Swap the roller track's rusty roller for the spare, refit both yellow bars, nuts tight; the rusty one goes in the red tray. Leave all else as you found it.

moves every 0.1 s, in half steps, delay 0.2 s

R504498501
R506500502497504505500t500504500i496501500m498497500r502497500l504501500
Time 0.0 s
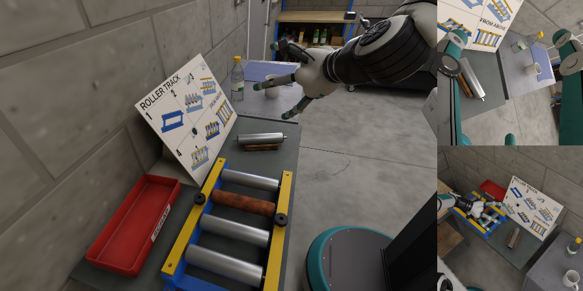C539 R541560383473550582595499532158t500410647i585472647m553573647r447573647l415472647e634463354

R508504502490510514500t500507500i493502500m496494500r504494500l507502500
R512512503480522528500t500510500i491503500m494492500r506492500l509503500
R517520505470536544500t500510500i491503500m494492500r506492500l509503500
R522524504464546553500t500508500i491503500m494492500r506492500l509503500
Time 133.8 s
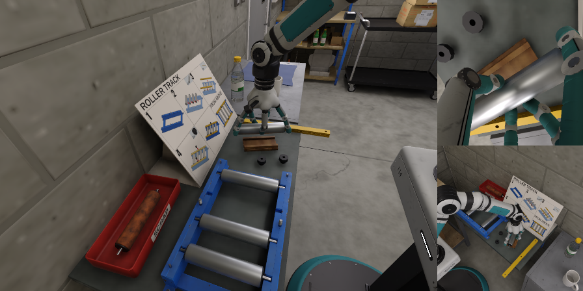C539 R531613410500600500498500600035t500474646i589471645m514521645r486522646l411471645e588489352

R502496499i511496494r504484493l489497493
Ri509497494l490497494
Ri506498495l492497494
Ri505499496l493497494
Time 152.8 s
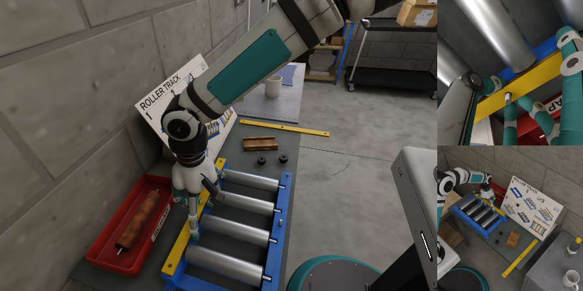C539 R481618336500600500406500533025t500477647i589471645m511516646r489516647l403469642e564496326

Rt500495500i513496493m504505500r495506500l492497494
Rt500496500i513496492m503504500r497504500
Rt500500499i512496492l491497493
Rt500501500i510496493m501501501l492498494
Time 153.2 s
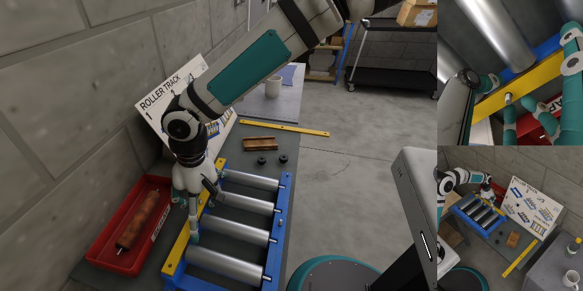C539 R481618336500600500406500533036t500472647i598469641m515520646r485521646l398467638e564496326

Ri508497493l493498494
hold
Ri507498494l496498496
hold
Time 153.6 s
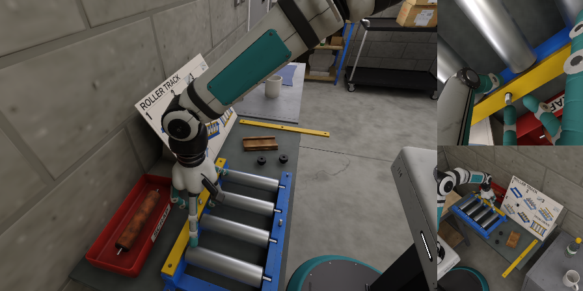C539 R481618336500600500406500533037t500473647i607465635m516521647r485521646l391465633e564496326

Ri506498494
hold
R502492501t500499500i503499497m501501500r499502500l499500499
R502482501i502499498
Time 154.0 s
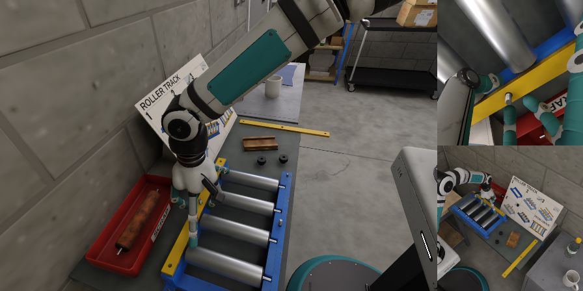C539 R481618336500600500406500533037t500473647i610464632m516521647r485521646l388463630e564496326

R503472503
R503466503i503499497m500501500
R504468501
R502474501
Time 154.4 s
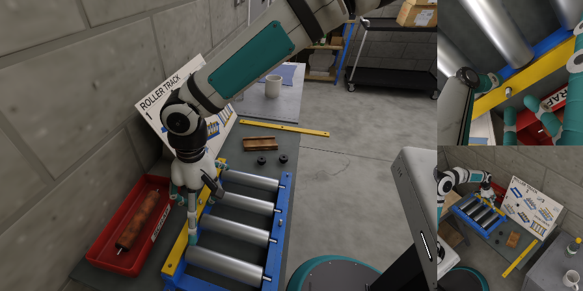C539 R481614336500600500406500533040t500472647i610464631m517522647r484523646l387463629e565495326

R502482501
hold
hold
hold
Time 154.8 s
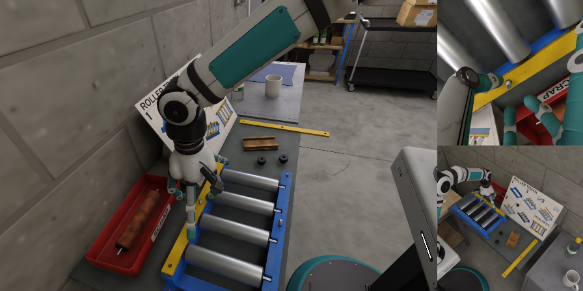C539 R481609336500600500406500533040t500472647i611464631m516523647r484523646l387463629e568493325

Rt500497501m502503501r498502501
Rt500482505m511514505r490514505
Rt500461505m523532505r477532505
Rt500450500m530542500r469542500
Rt500458495m526536495r474536495
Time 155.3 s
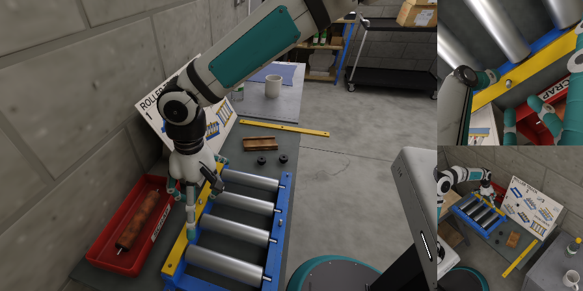C539 R481609336500600500406500533077t500452652i611464631m527537652r473537651l387463629e568493325

hold
Rt500490497
hold
hold
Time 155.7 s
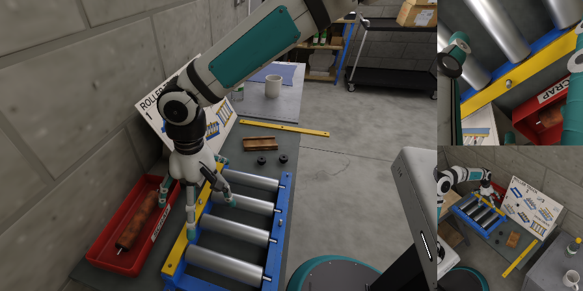C539 R481609336500600500406500533158t500411647i611464631m552571648r448571647l387463629e568493325

hold
R505482505499498502500t500505500i501500499m498497500r502497500
R511468513501494504500t500509500m496494500r504494500
R528466536503484511500t500510500m494492500r506492500
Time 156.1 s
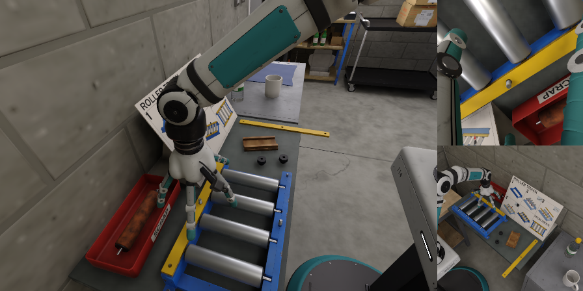C539 R481608336500600500406500533158t500411647i611464631m552572647r448572647l387463629e568493325

R546474562507472520500t500510499i502499498m494492499r506492499
R559482582512464526500t500508499m494492499r506492499
R563490591516462527500t500506500m494492499r506492500
R563494593520460526500t500505500m494492500r506492500
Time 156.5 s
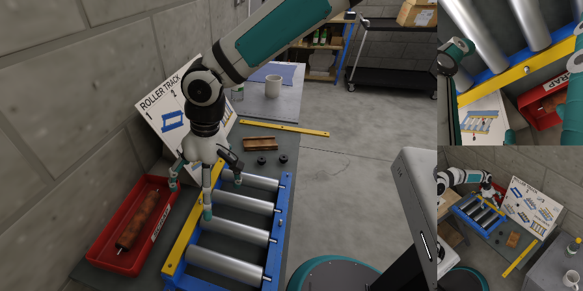C539 R487603346489599503402488518138t500423647i611464631m545562647r455562646l387463629e577487327

R563494591527460524500t500506500m494492500r506491500
R566494589532462521500t500507500m494491500r506491500
R566494589535464517500t500508500m494491500r507491500
R566494589535466509500t500508500m493491500r507491500
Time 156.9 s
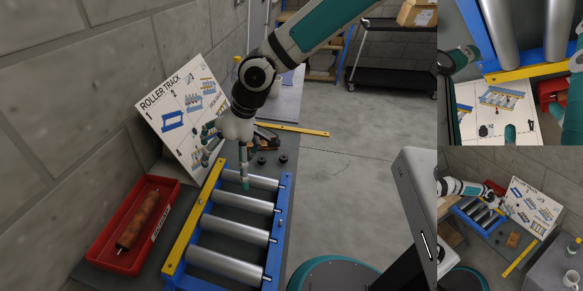C539 R502602368466593514407469481113t500432647i612464630m537551647r463551646l387463629e596479329

R566496589535466501500t500508500m493491500r507491500
R566498589530466489500t500508500m493491500r507490500
R568500588524468479500t500508500m493490497r507490497
R571500587516468471500t500509500m493490493r507490493
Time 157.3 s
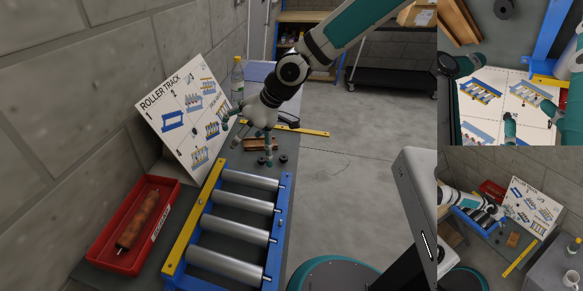C539 R514601385459588525415473454091t500441647i612463630m530542647r470541646l387463629e603477329

R573502585509466465500t500509500m494491490r506491489
R573504585501466463500t500510497m494492489r506492489
R573504585496466462500t500511494m494492493r506492494
R573504585493464465500t500511490m498497496r502497497
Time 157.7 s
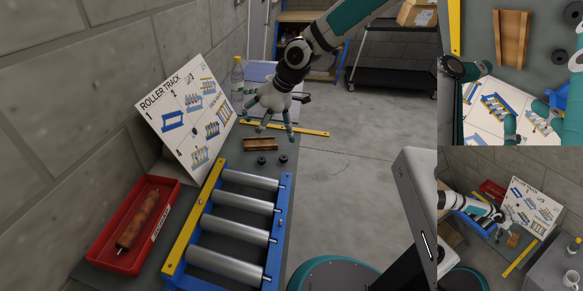C539 R531602405474594523429498430060t500454646i612463630m520528636r480527635l387463629e604478335

R573504585488462468500t500510489m498497499r502497499
R572504583485462471500t500510492
R569510578482464475500t500508498i501500499m498498499r502498499
R556528562484470481500t500509498i499501501m493491494r507491494l504501504
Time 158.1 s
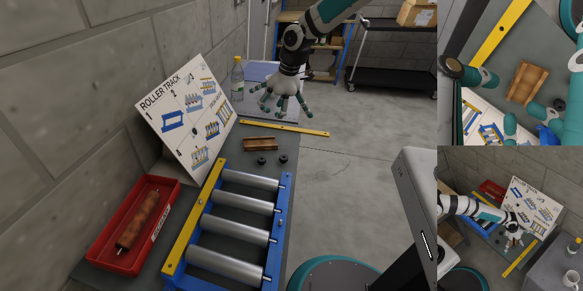C539 R547603423491599510452505412043t500469634i612463630m517523633r483523633l387463629e601482348

R540550544488480489500t500496500i501500499m499499500r500499500l499500500
R521562522495490495500t500498500r498502502
R509566506499496498500t500499500i504499496r497504503l499500499
R502554499
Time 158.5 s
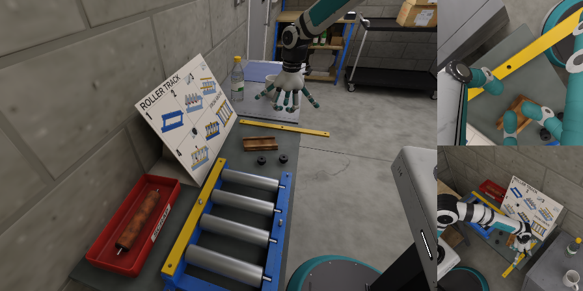C539 R556613433500600500467500406036t500471633i610464632m514520631r485520631l388464630e597489361

R501536498
R501516498l498499498
hold
hold
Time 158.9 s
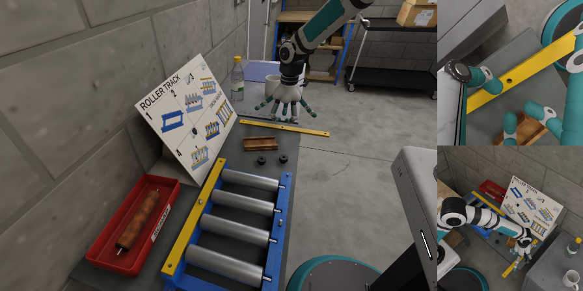C539 R556621433500600500468500405037t500473633i610464632m515521632r484521633l389464631e595493365

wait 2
R501498496
hold
R501498496
hold
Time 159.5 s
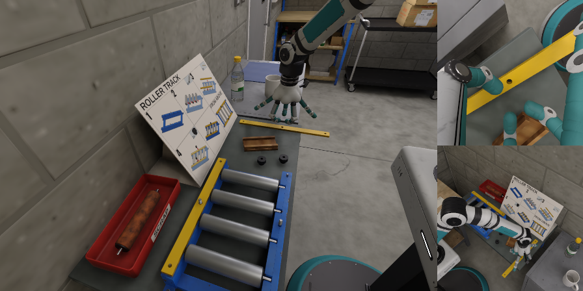C539 R556621433500600500468500405037t500473633i610464632m515521632r484521633l387463629e595493365

hold
hold
R502514501
R504530501500502500500
R504540501
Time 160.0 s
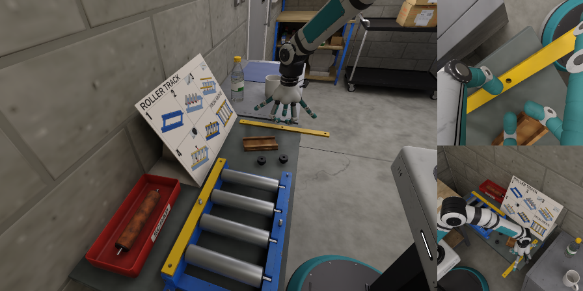C539 R556622432500600500468500405037t500473633i610464632m515521632r484521633l387463629e594493366

R502540499
R502534499
R502524499
R502512499
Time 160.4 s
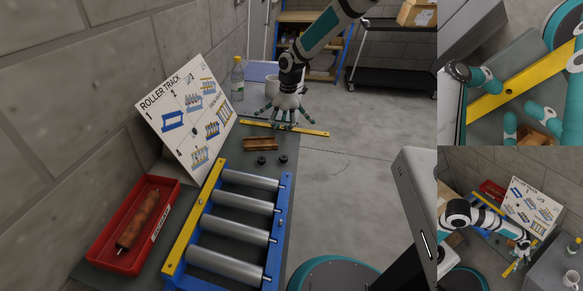C539 R556629433500600500467500406037t500473633i610464632m515521632r484521633l387463629e592496369

hold
hold
R501498498
Rt500502500i502499497m499499500r501499500
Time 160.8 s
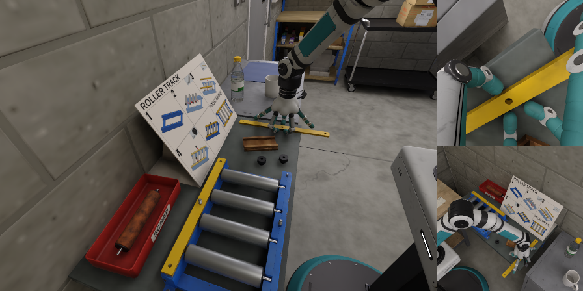C539 R556633433500600500467500406037t500473633i610464632m515521632r484521633l387463629e592498370

Rt500505500m497496500r503496500
Rt500508500m495493500r505493500
Rt500510500m494491500r506491500
Rt500500499m500500499r500500499l501500500
Rt500502496i502499498m499498496r501498496l502501502
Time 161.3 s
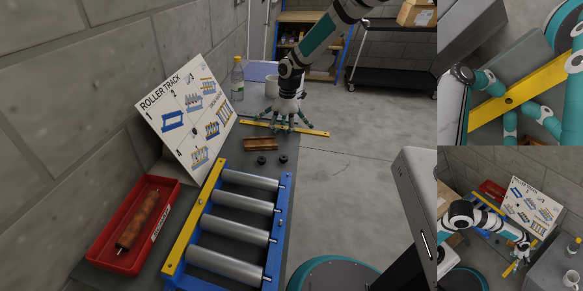C539 R556633433500600500467500406026t500479633i609465633m512517633r488517633l387463629e592498370

Rt500506493i499500501m497495494r503495494l505502504
Rt500508494i496501503m497494495r504494495l506502505
Rt500509495i495502504m496493496r504493496l506502505
Ri495502504l506502504
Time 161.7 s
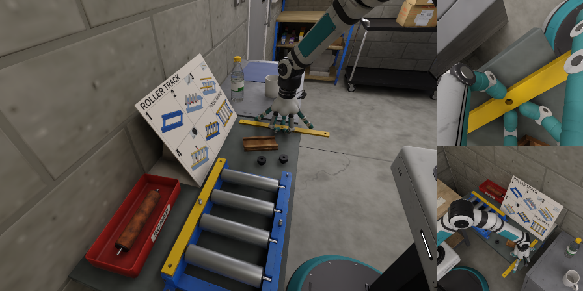C539 R556633433500600500467500406025t500479631i606465635m511517631r489517631l393465634e592498370

Ri494502504m497492496l505502504
Rm497492495r503492495l505501504
R502498499
R502488499i495501503r502492495l504501503
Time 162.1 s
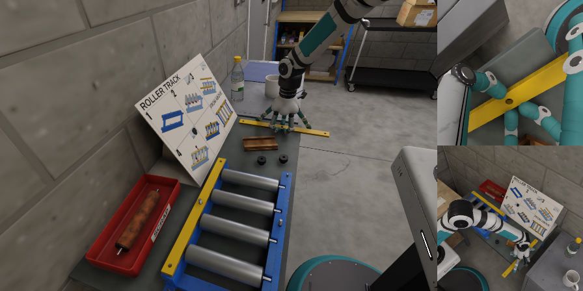C539 R556633433500600500467500406024t500480632i600468640m510517632r490517632l396466637e592497370

R502476499
R502454499i495502503m498492495
R501432498
R500412494500502500500
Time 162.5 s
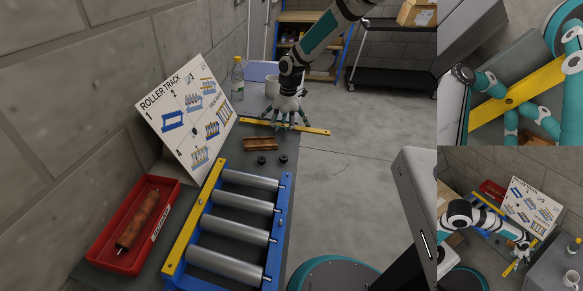C539 R556628433500600500467500406024t500479632i595469643m510517632r490517632l400467640e593495368

R496408483500506500500
R490432452500518500500
R481466421500532500500
R476488401500538500500
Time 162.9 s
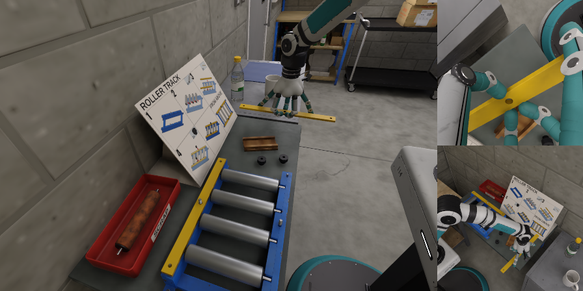C539 R556612430500600500463500407024t500479632i593470644m510517632r490517632l400467640e597489361

R476494395500540500500i498500500m499491495r501491495
R477498391498542499500
R477498391498544501500i498501501
R474498392499544502500
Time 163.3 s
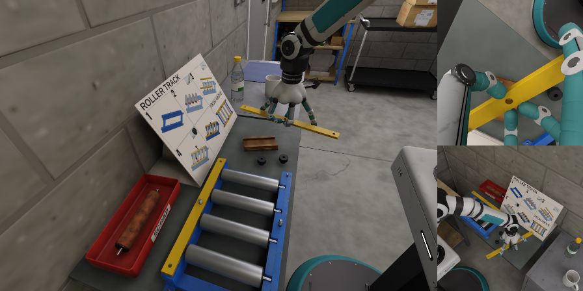C539 R550610409500600501438501421024t500479632i592470644m510516632r490516632l400467640e599483348

R474498392500542500500
R476498393498542499500
R476498393498542501500
R474496392498542501500
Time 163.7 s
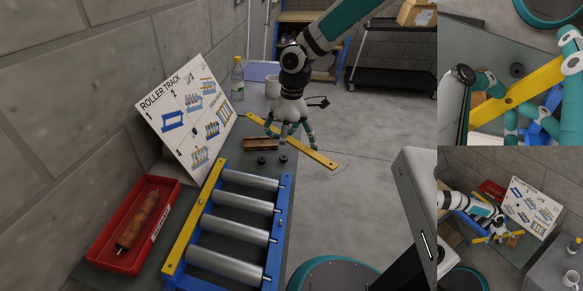C539 R544610383501600501414501448024t500479632i590471645m510516632r490516632l400467640e602478334

R474496392498542501500
R476498395498544501500
R476498395498544499500i499500500m500490495r500491495
R474498394498542499500
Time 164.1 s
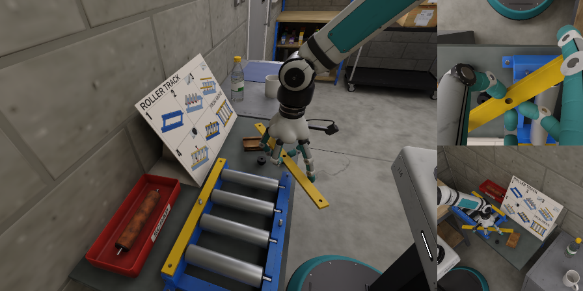C539 R538610359500600501402500478024t500479632i590471645m510516632r490516632l400467640e604477327

R474498392498542501500
R474498394498542501500
R475498398498540501500
R478498410498536501500
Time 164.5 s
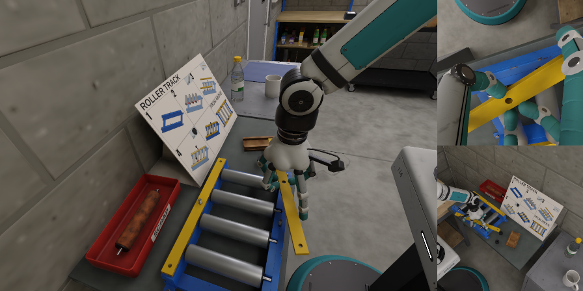C539 R532610336500600501401500510024t500479632i589471645m511516632r490516632l400467640e604476322

R484500428498530501500t500510493r499491495
R491508456498518499500
R494516482498508499500
R499512496
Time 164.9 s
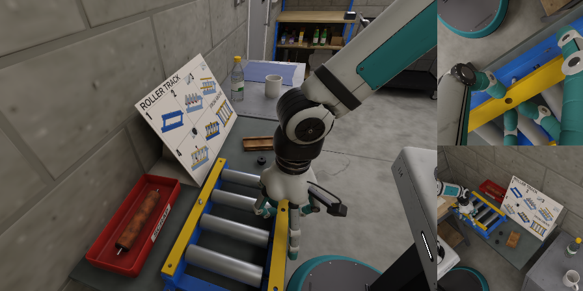C539 R529610321500600501405500531024t500479632i589471645m510516632r489516632l400467640e602477319

R500502500
hold
Rm501490495r498491496
hold
hold
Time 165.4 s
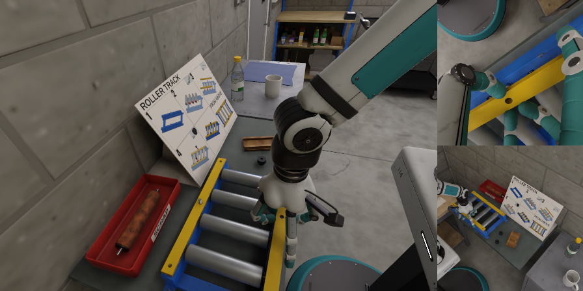C539 R528613319500600500405500532024t500479632i589471645m510516632r489516632l400467640e599477319

R503498503
R503498505
hold
hold
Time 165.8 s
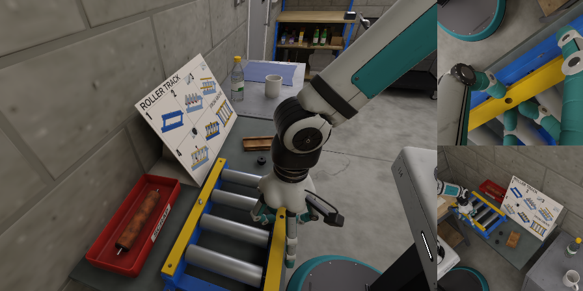C539 R528613319500600500405500532024t500479632i589471645m511516632r489516632l400467640e599477319

hold
R504504501
R504510501
R504512501
R502510501m502490495r498491496
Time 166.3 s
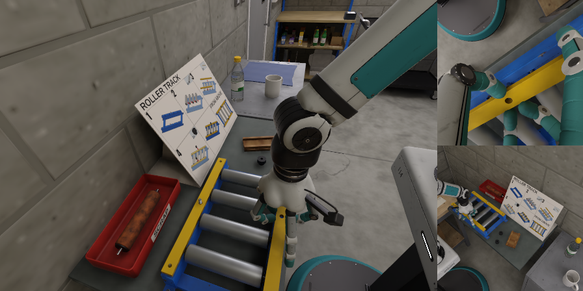C539 R528613320500600500405500532024t500479632i589471645m511516632r489516632l400467640e599478319

hold
hold
hold
R503504503
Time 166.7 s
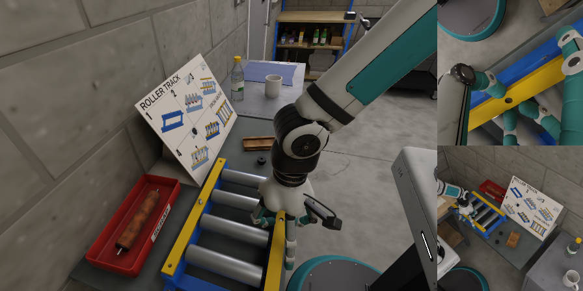C539 R528616320500600500405500532024t500479632i589471645m511516632r489516632l400467640e597478319

R503512503500502500500
R502516501
R502516501
hold
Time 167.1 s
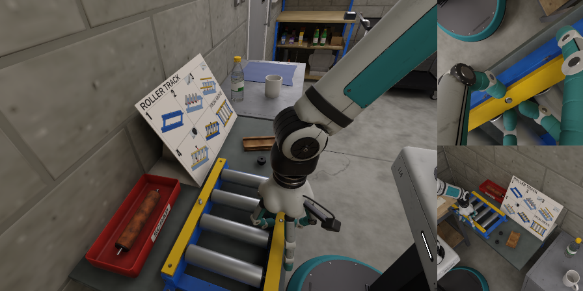C539 R528618320501600500406500533024t500479632i589471645m511516632r488516632l400467640e595479319

R504506501
hold
hold
R504496501
R504488501
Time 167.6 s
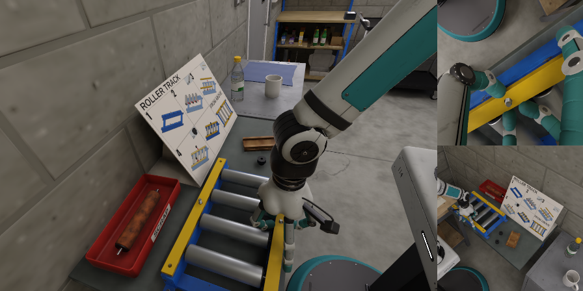C539 R528619320500600500406500533024t500478632i589471645m512515631r488515632l400467640e595479319

R504488501
hold
R504498501
R502502501
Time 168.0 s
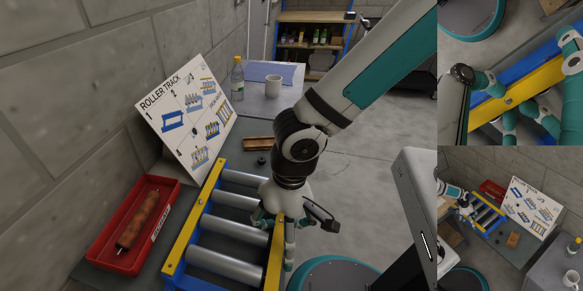C539 R528617320500600500406500533025t500479632i589471645m512516632r488516633l400467640e596479319

R502508501
R504510501
R503506503
hold
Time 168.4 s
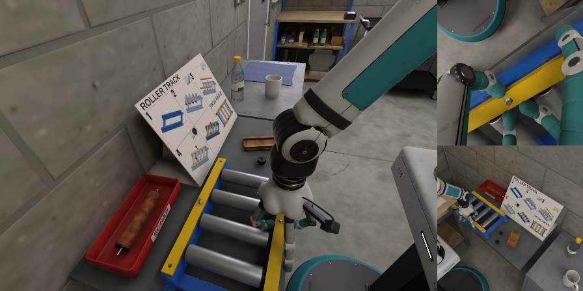C539 R528618320501600500406500533025t500478632i589471645m512515632r488516632l400467640e595479319

hold
R504506501t500506497m500496498r500496498
Rt500501500m500500501r500500501
Rt500499500m500501500r500501500
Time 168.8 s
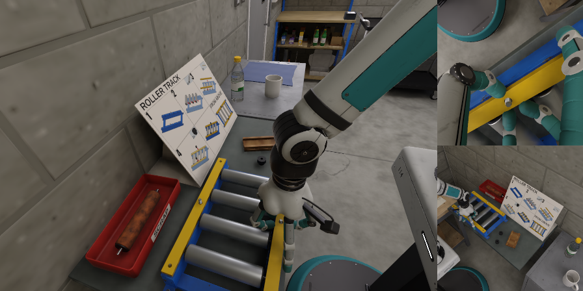C539 R528619320500600500406500533025t500478632i589471645m512515632r488516632l400467640e595479319

Rm501501500r499501500
Rt500498500
Rt500498500m501501500r498501500
Rt500496500m503503500r496503500
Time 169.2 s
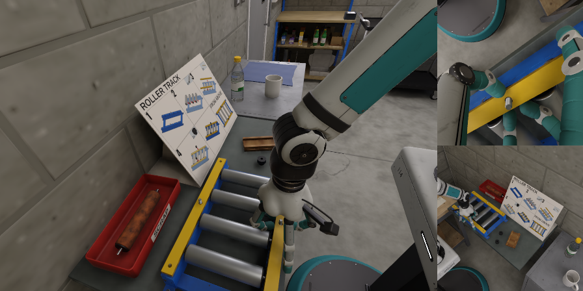C539 R528620320501600500406500533027t500477632i589471645m512517632r488517632l400467640e594479319

Rt500498500r496504500
Rm503503499
Rm503502499r497503500
hold
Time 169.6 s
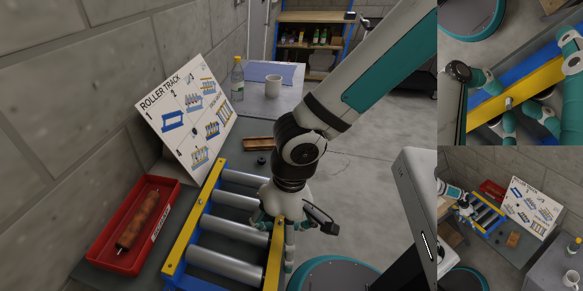C539 R528619320500600500406500533033t500474632i589471645m514519632r485519632l400467640e594479319

R501498502m500500501
Rr499501501
hold
Rm499499500r500500501
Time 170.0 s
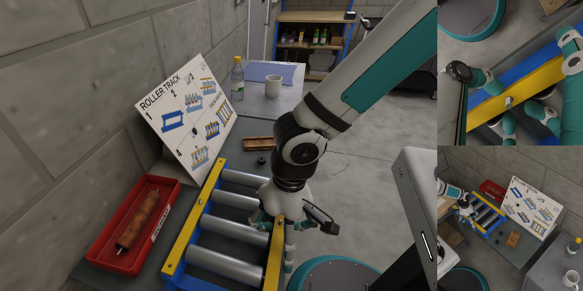C539 R528619320500600500406500533036t500474632i589471645m516520632r483521632l400467640e594479319

Rr500499501
hold
Rr500499500
hold
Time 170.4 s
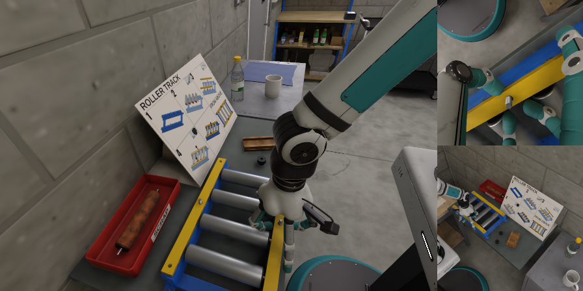C539 R528619320500600500406500533035t500474632i589471645m515519632r484521633l400467640e594479319

R504494501t500499500
R504482501r500499500
R502468501i507498497m501502500r500501500l496499497
R501458502i513496492l494498495
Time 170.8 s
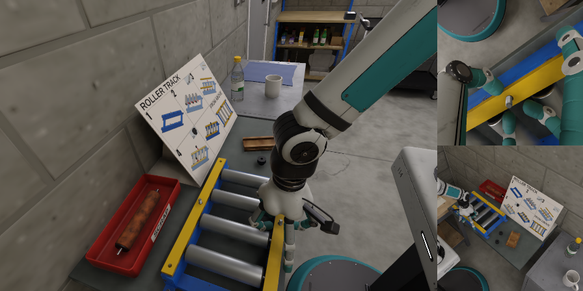C539 R528619320501600500406500533035t500474632i589471645m515519632r484520632l400467640e595479319

R501460502i513496492l495499496
R502470501i513496491m500501501l490497492
R502482501i512496491
hold
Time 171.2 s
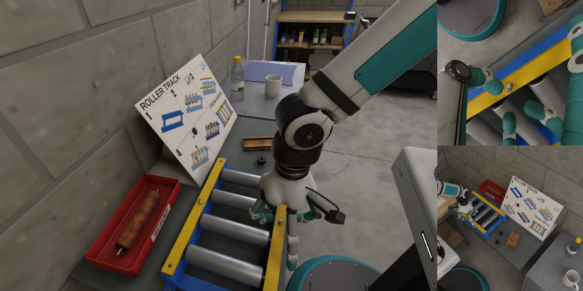C539 R528610320500600500406500533037t500473632i604467637m516521632r484521632l396467637e602477319

Ri505498496
R501498502l496499496
Rl497499497
Rt500497502i499500501m501502502r499503502l499499498
Rt500484511i493502506m509513511r491513511l505501504
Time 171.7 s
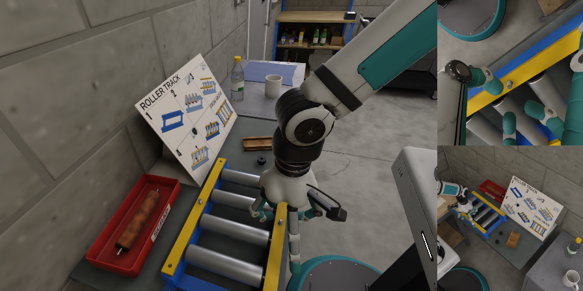C539 R528609320501600500406500533037t500473632i612464630m516522633r484521632l389464631e602477319

Rt500465516i484505512m523531516r478532517l514505510
Rt500451512i478507514m531543511r469543512l520507512
Rt500459503i481506510m527538502r473537502l517506508
Rt500472497m516522497
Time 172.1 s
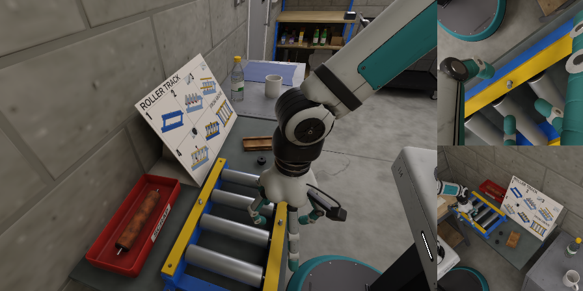C539 R528609320501600500406500533109t500438649i597468641m537551650r463551650l406470644e602477319

Ri495502502
Rr498503499
hold
R501490502499500502500t500509500i495501500m498497500r502498500l503501500
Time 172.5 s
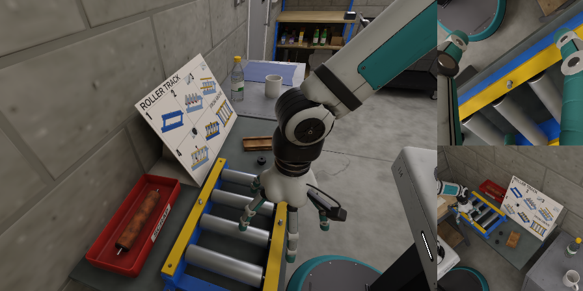C539 R528609320501600500406500533158t500410646i586472646m552572647r447572647l415473646e602477319

R501474504t500513500i492502500m496494500r504494500l507502500
R498466522501492511500t500512500i491503500m494492500r506492500l509503500
R494470548504482524500t500508500i491503500m494492500r506492500l510503500
R491480568508476533500t500506500i490503500m494492499r506492499l510503500
